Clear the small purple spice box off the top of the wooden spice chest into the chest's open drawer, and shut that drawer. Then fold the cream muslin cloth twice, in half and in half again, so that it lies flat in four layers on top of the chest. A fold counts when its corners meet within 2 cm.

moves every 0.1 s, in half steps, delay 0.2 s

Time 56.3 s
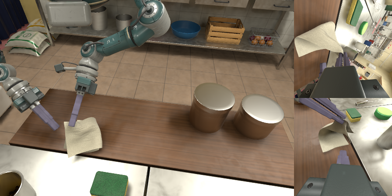C545 R424638342562568462447500415000e367556397 L443623334478559423529428437002e504560384

L493528525499510488500
L493526525499510488500
L493526525499510488500
L495526526501510490500
L495526526501510490500
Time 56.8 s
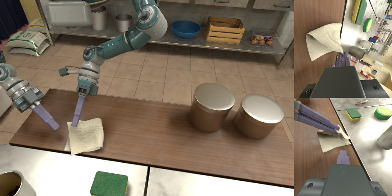C545 R424638342562568462447500415000e367556397 L441630339478561424516426435002e502564385

L495526526499508492500
L495526526497506492500
L497526526499506492500
L495524526499506492500
L497522524499506494500
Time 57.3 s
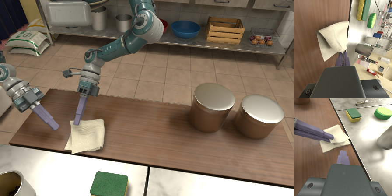C545 R424638342562568462447500415000e366556397 L440637346477562425505424435002e499568386

L498518520499506494500
L499510512
L500504504
hold
hold
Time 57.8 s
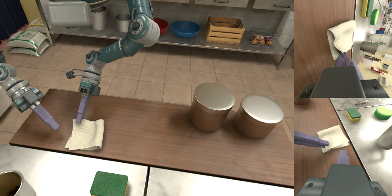C545 R424638342562568462447500415000e366556397 L439642351477563426498423436002e497571387

R510504487500510500500
R521508472500522500500
R531512461500530500500
R531512457500534500500
R526516465500530500500
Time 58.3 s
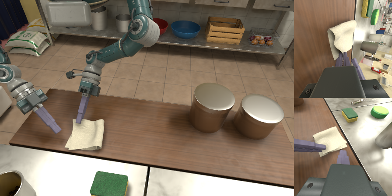C545 R427639339558568456439500421000e368558397 L439642351477563426498424436002e497571387

R519518474500522500500
R510520485498512500500
R505520493
R500520498
R500516500
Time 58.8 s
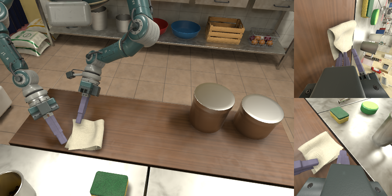C545 R432643332548568445425500434000e378566398 L439642351477563426498424436002e497571387

hold
R500504500
L500502504
L497502506498500500500
L497502506
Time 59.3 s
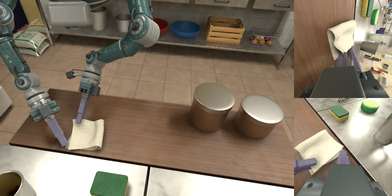C545 R432646331549568445425500434000e380568399 L439642351477563426498424436002e497571387

L497502506498500500500
L497502508
L495502507
hold
hold
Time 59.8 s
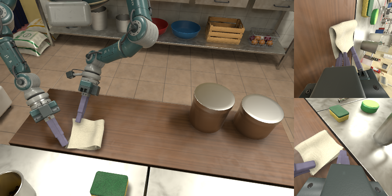C545 R432646331549568445425500434000e380568399 L439642353477562425498423437002e496572388

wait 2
L502498500500500500528
L500494498
L500492496
L501492494
L501494492
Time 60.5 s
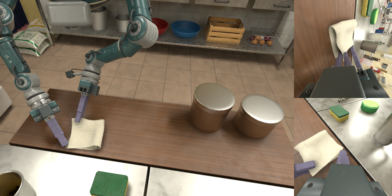C545 R432646331549568445425500434000e380568399 L438642353477562425498423437010e496572388

L500492496
L503486508
L508480521
L511476527
L519472530500498502500
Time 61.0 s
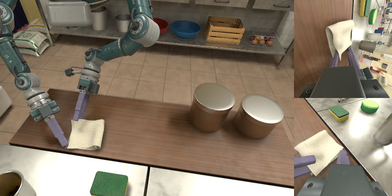C545 R432646331549568445425500434000e380568399 L439639353477562425498423437030e497570387

L533468524501492508500
L552462516504484517500
R500500502 L566460508505480523500
R498496504 L572460504505478525500
R491488511 L574460503505478525500
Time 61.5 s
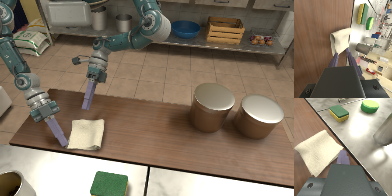C545 R432646331549568445425500434000e380568399 L448630359478562425509424435030e505567388

R484476518 L572460502505478525500
R475464523 L564462501503480523500
R467458526 L554470502504484519500
R458452529 L534482500503490510500
R458452529
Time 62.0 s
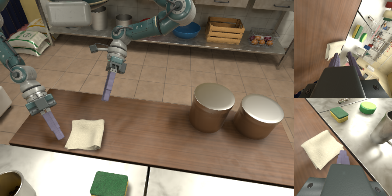C545 R429640335548568445425500434000e370566400 L466620360479561423536432436030e526558398

R472470519
hold
hold
hold
R493486509500500500540 L500500500500500500529
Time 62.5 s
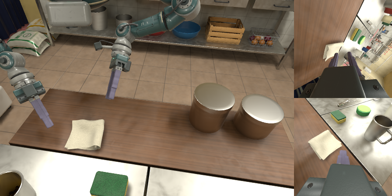C545 R422632340548568445425500434000e357561403 L468619360479561423540434437030e530556402

R486470517500500500540
R481460522500500500540
R479456524502500500540
R481458522502500500540
R484464518500500500540
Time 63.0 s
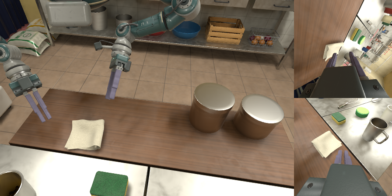C545 R419626344548568445425500434012e352558405 L468619360479561423540434437045e530556402

R491480511500500500534
hold
R500500500 L500500500
hold
hold
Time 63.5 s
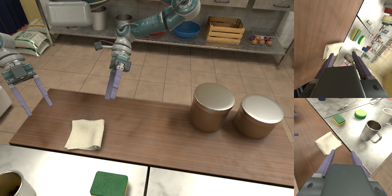C545 R416620347548568445425500434057e347552407 L468619360479561423540434437059e530556402

hold
hold
hold
hold
hold
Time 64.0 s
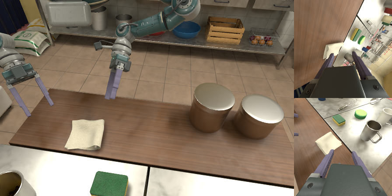C545 R416620347548568445425500434060e347552407 L468619360479561423540434437059e530556402

hold
hold
hold
hold
hold
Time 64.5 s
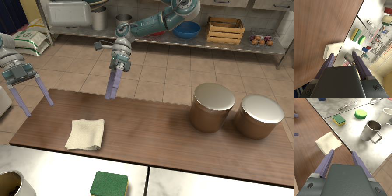C545 R416620347548568445425500434060e347552407 L468619360479561423540434437059e530556402

done
